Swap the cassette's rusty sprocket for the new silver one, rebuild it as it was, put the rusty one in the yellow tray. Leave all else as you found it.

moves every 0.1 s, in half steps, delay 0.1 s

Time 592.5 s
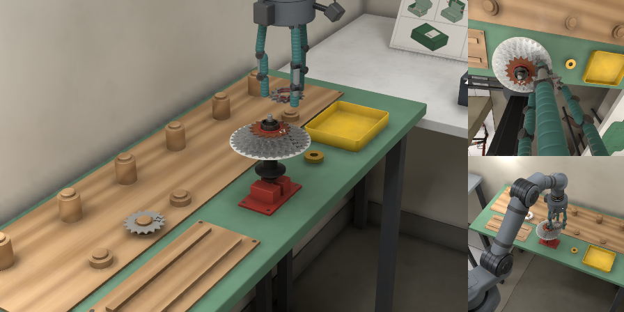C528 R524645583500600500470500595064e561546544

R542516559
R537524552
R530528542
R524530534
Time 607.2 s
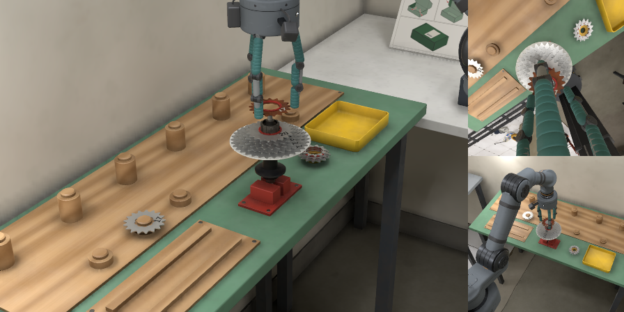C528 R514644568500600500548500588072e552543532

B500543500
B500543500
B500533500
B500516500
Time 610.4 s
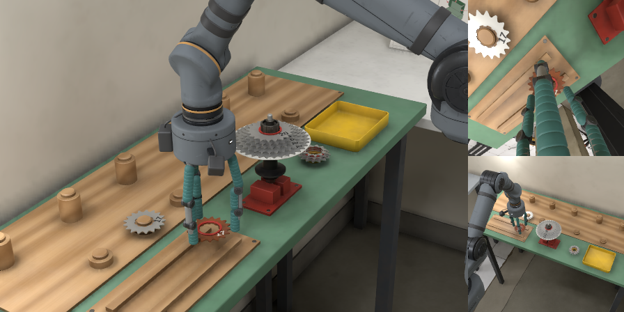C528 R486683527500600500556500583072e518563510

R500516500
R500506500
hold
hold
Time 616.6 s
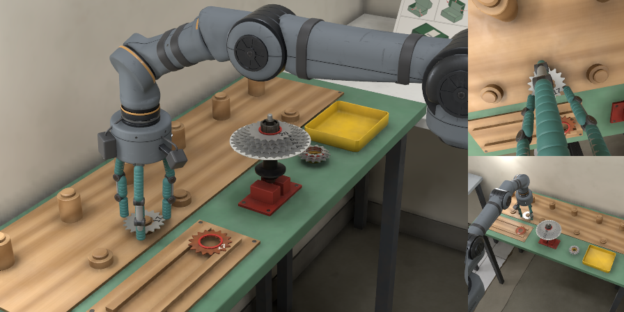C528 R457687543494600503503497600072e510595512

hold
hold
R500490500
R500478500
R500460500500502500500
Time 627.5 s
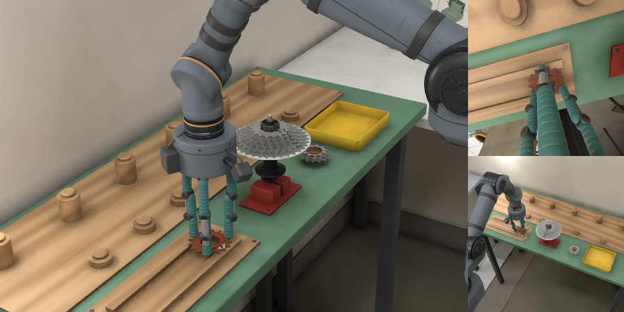C528 R486686528500600500510500600054e517565510

hold
hold
hold
hold
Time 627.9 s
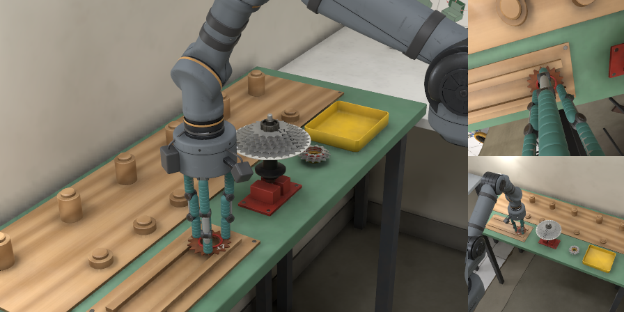C528 R486686528500600500510500599041e517565510

R500504500500500500495
hold
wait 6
R500492500
R500480500
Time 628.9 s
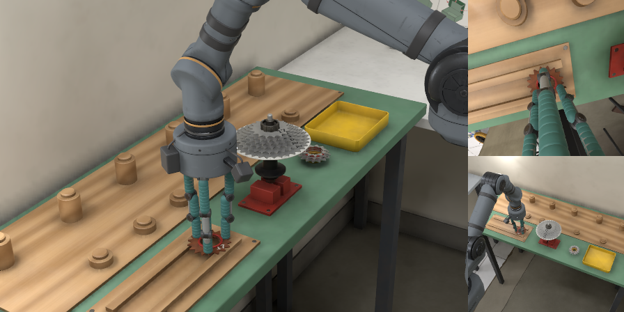C528 R486686528500600500510500599041e517564510

R500456500
R502436499
R502414499
R504402502
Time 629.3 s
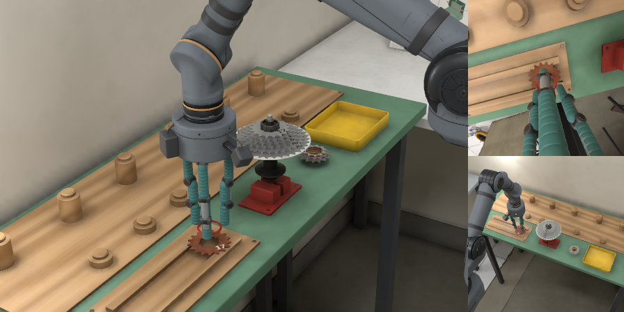C528 R486677528499600501510499600041e520558509

R509398513
R517400524
R530412545
R543428563
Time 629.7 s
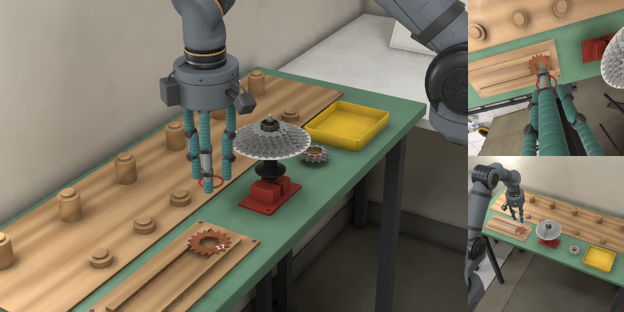C528 R488656530499600501510499600041e529546506

R551450579497500500500
R558470589
R563488592
R562498591
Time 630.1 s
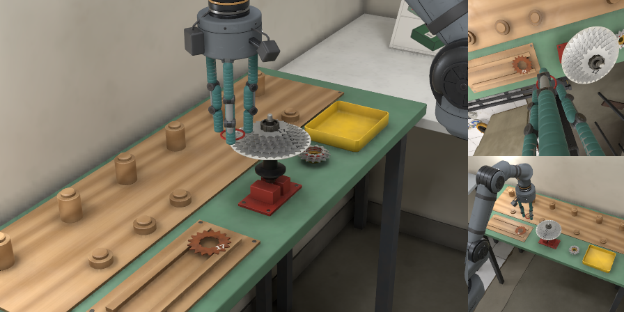C528 R500643549500600500510501600041e542543516

R556502583
R547504572
R534516552
R523530533
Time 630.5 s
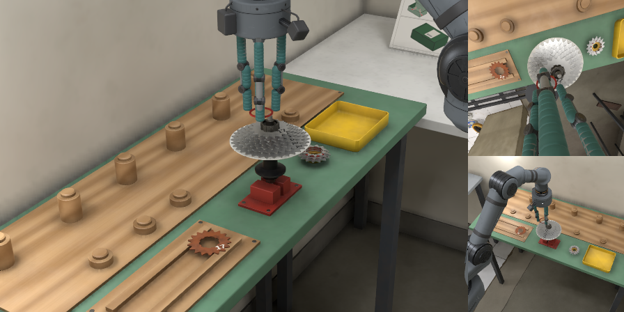C528 R512644566500600499510501599041e547546526

R509532516
R502524506
R500512500
hold
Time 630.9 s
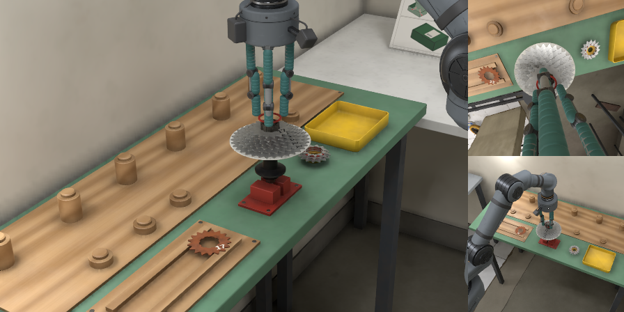C528 R514650569500600499510501600041e547549529

hold
R500500500504500502500
R500502500505500504500
hold
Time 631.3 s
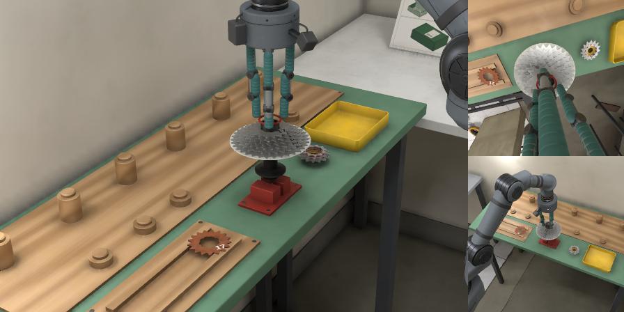C528 R514650569499600501510499600041e547548528

R500500500501500502500
R501500502
hold
hold
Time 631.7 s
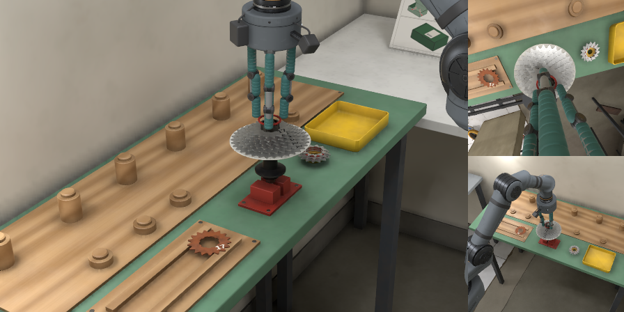C528 R514650569498600502510498599041e548547527

hold
R500502500
hold
R500504500
R500504500
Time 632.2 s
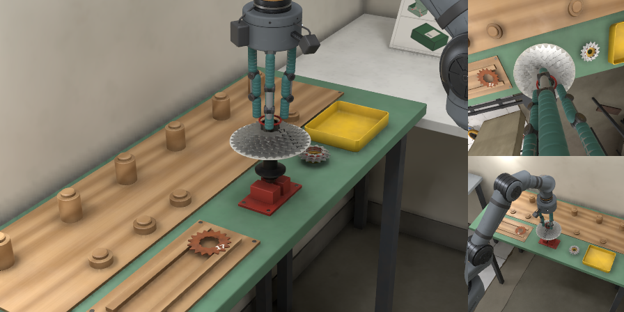C528 R514651569498600502510498599041e548547528

R500504500
hold
R500504500
hold
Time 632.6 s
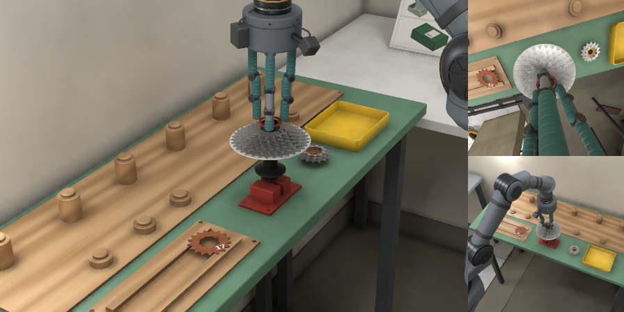C528 R514651569498600502510498599041e548547528

R500504500
hold
R500504500
R500504500
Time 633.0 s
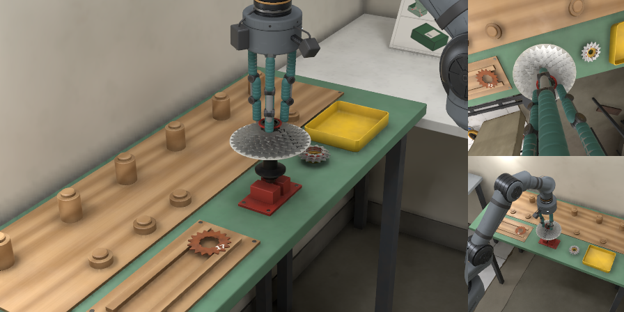C528 R514652569498600502510498599041e548548528

R500504500
hold
R500504500
hold
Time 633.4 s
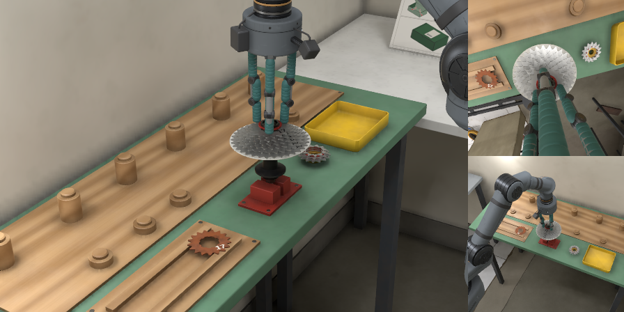C528 R514653569498600502510498599041e547548528

R500504500
hold
R500504500
hold
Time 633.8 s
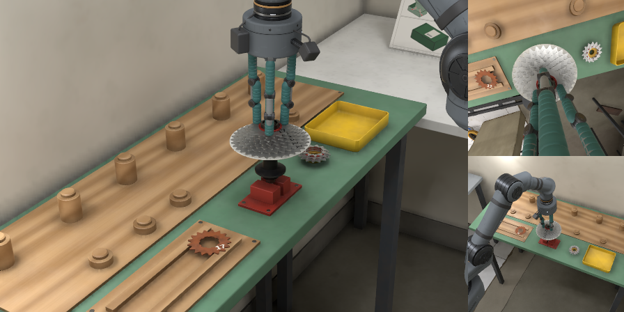C528 R514654569498600502510498599041e547548528

R498504501
hold
R500500500
hold
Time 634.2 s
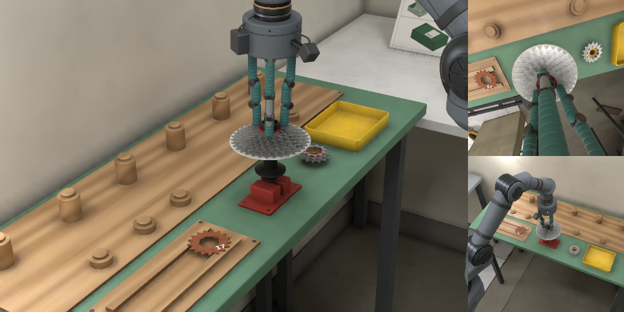C528 R514654569498600502510498599041e547549528

hold
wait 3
R500500500500500500510
hold
R500500500500500500509
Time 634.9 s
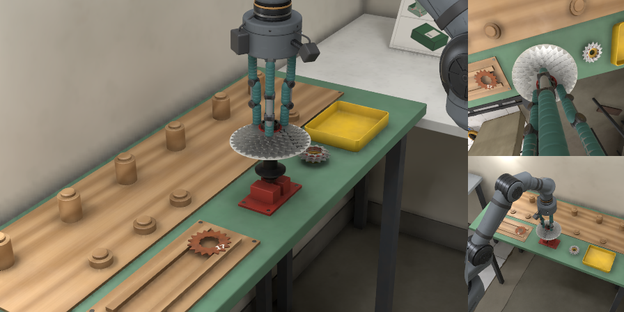C528 R514654569498600502510498599042e547548528

hold
hold
hold
R498488501
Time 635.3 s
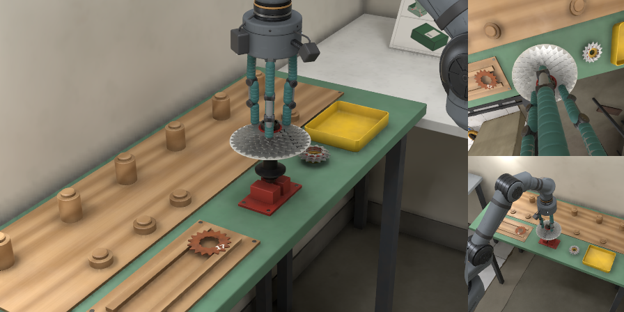C528 R514654569498600502510498599051e547548528

R500476500
R503462505
R511456512500498500503
R522466531500496500500
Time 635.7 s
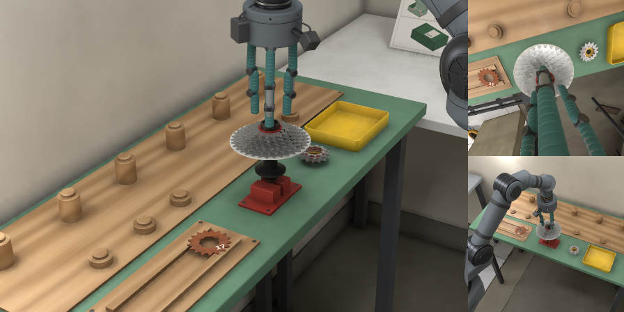C528 R515646570498600503509498600051e549546527

R536484550499494498507
R550498570499490498500
R558508581499488498507
R562522583500486500500
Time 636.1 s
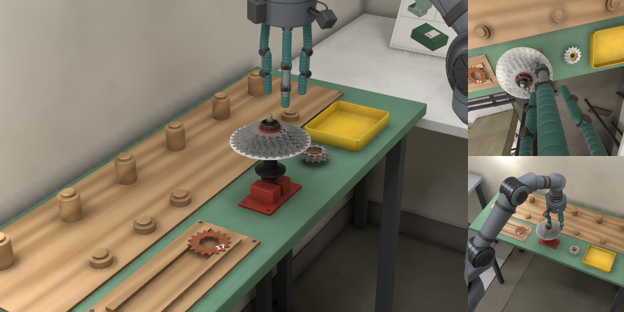C528 R525645584499600501502499600061e555551536

R561538582500486500509
R550562570500484500500
R538582556500482500508
R524594537502484499500
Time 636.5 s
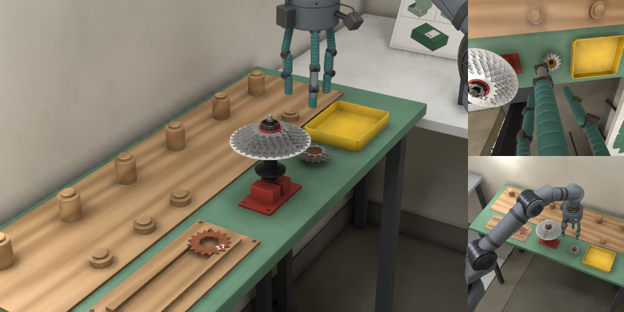C528 R536658600499600500490500599073e561565549

R512600521502486499505
R503588508502488499500
R500572503503492500500
R497548502503494500500
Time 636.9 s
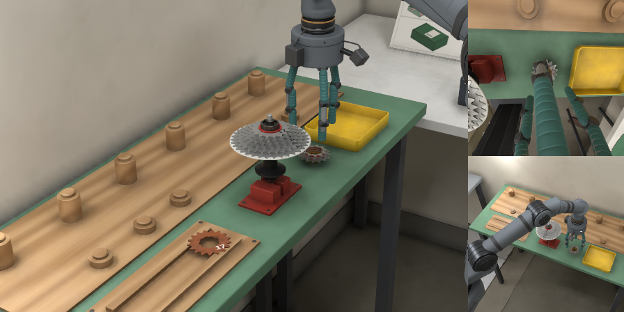C528 R538675602500600499482501598078e561576553

R497530500
R497512500
hold
hold
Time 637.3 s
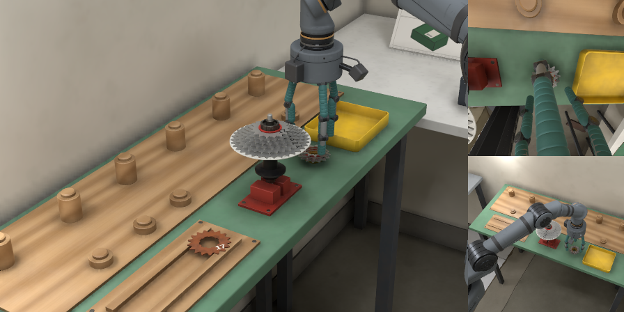C528 R538681602500600500480500598078e560580554

R500500500
R500502500
R500508500
R500514500500500500497
R501522502
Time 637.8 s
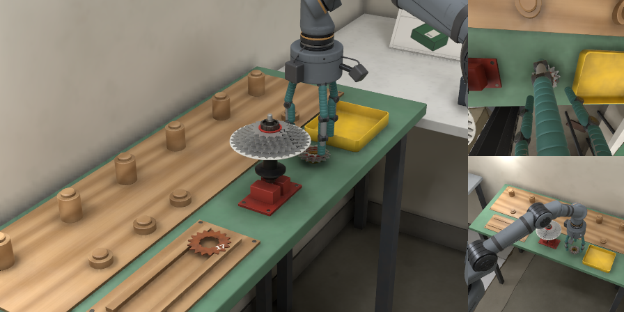C528 R538682602500600500480500598078e560581554

R501526502500500500497
R500524500
R498516501
R500508500
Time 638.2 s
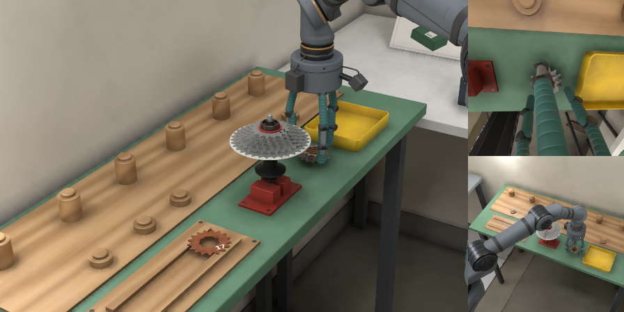C528 R538687602500600500480500598074e560585555

hold
R500500500
R500500500500500500485
hold
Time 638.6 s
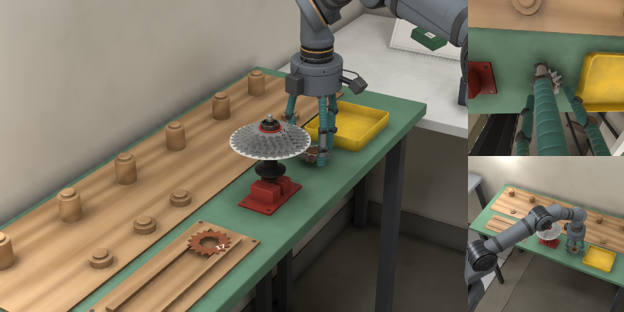C528 R538687602500600500480500598074e560585555

hold
hold
hold
hold
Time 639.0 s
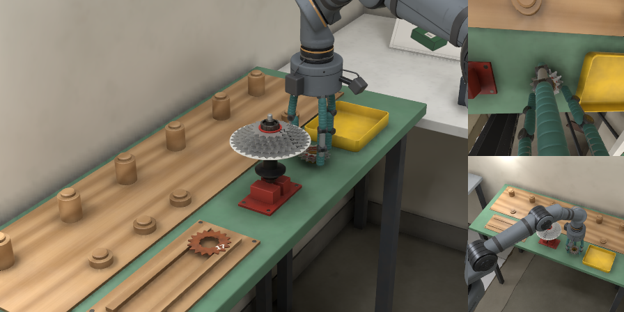C528 R538687602500600500480500598064e560585555

R500500500500500500494
hold
hold
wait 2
R500494500
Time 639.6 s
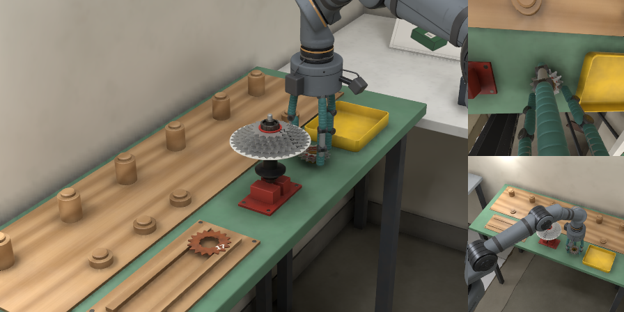C528 R538687602500600500480500598064e560585555

R500486500
R500478500
R500472500
R500464500
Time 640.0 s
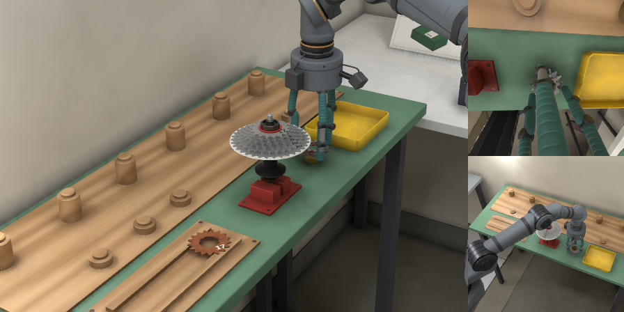C528 R538683602500600500480500598064e560582554

R500458500
R500456500
R500456497
R500458497
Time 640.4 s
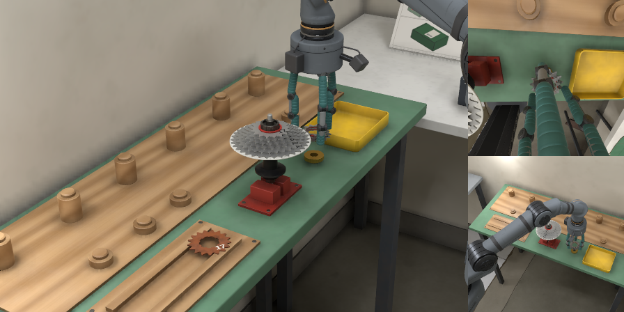C528 R538674602500600500480500598064e560575553

R499456498
R499456498
R497456495
R495456493
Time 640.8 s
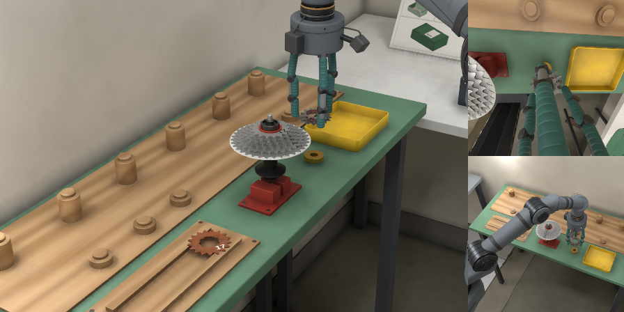C528 R538664602500600500480500598064e561570551

R493456490
R491456484
R486456480
R481458474
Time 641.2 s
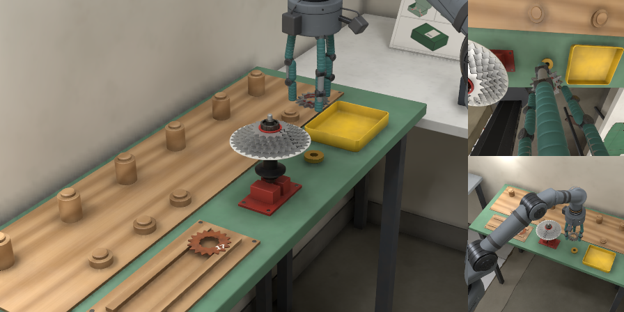C528 R535654599500600501480499598064e560563548

R477458467
R469462456
R462466446
R457476440
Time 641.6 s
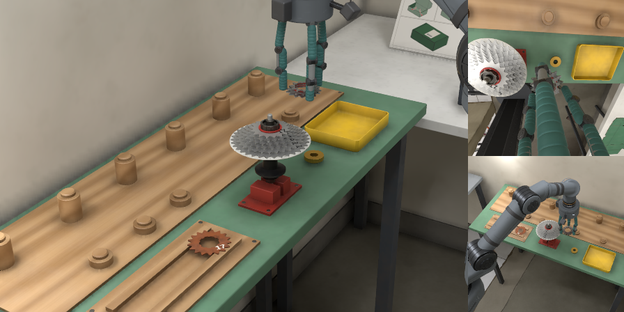C528 R529646590500600501480499598064e557554540

R453486438
R457494443
R462498446
R467500454
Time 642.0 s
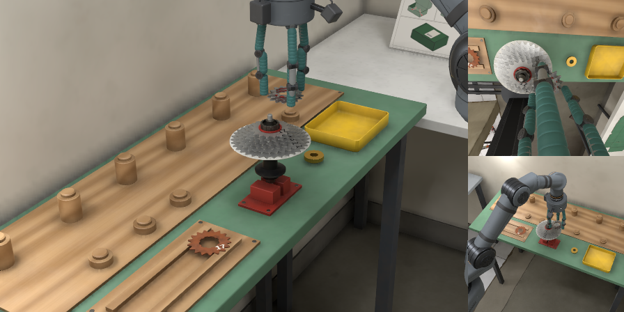C528 R520644577500600501480499598064e552549532

R472502461
R478508469
R484516477
R491522487
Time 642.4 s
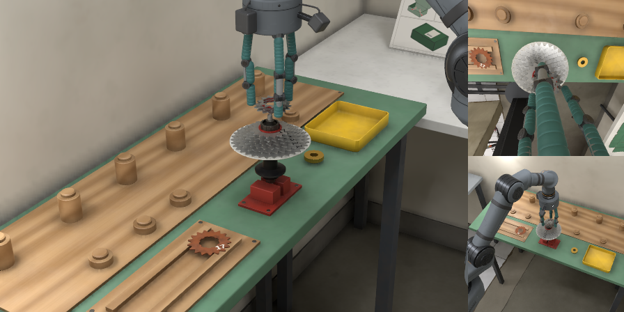C528 R515646570500600500480500598064e549547528

R495526493498500501500
R498522497
R500514500
hold
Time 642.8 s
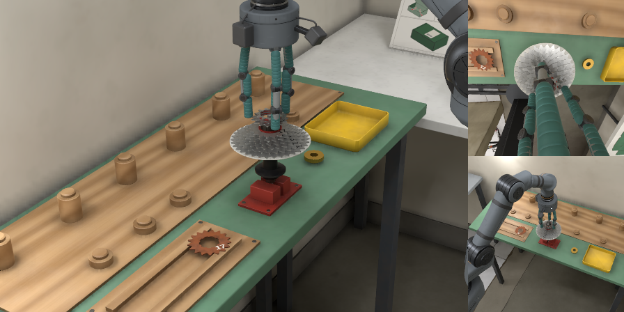C528 R514650569500600500480500598064e548549529

R500500500
hold
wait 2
R500502500
hold
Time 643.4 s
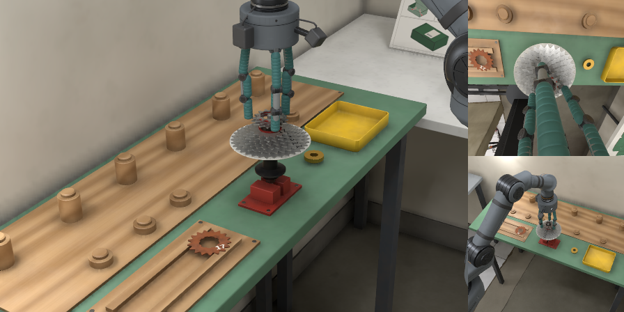C528 R514651569500600500480500598064e548549529

R500504500
hold
R500504500
hold
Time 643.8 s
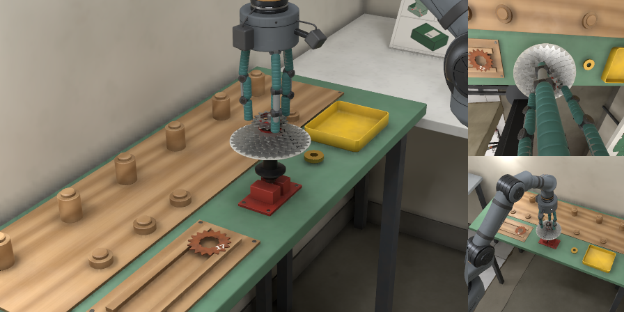C528 R514651569500600500480500598064e548549529

R500502500
R500502500
R500504500
R500506500
R500500500
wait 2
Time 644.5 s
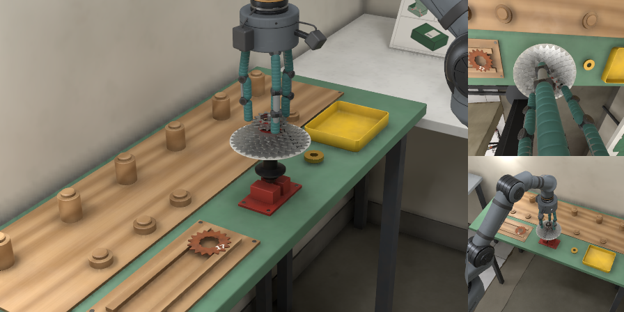C528 R514652569500600500480500598064e547549530

hold
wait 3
R498502501
R497502500
R499502498
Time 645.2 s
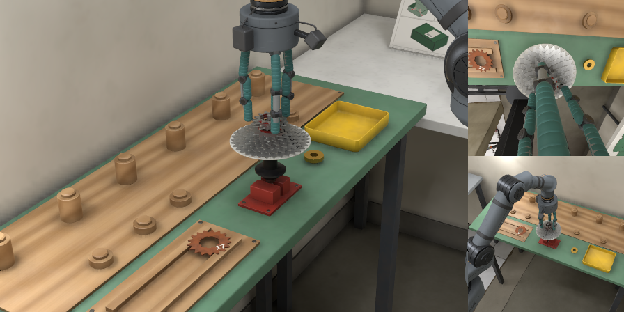C528 R514652569500600500480500598064e547550530

hold
R500502497
R502504499
R503504500
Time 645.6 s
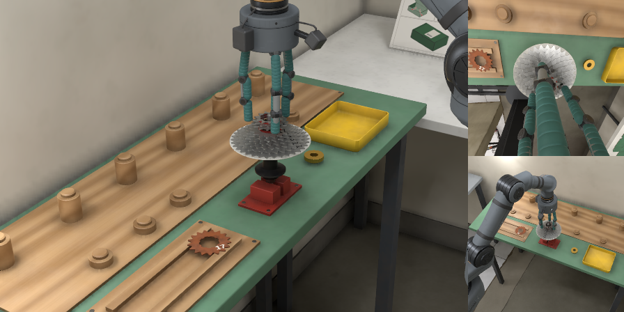C528 R514652569500600500480500598064e547549530

R501500504
hold
R497498502
R496500501
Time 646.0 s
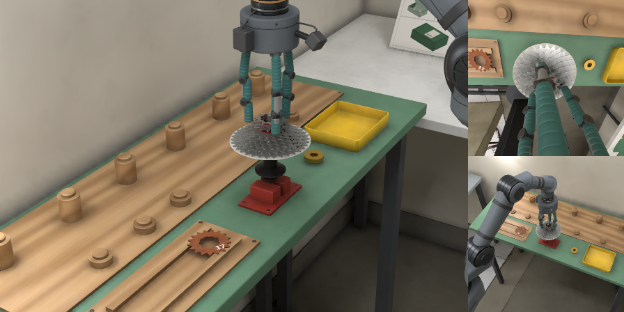C528 R514652569500600499480501598064e547550530

R494500499
R496500498
R499500498
R500500497
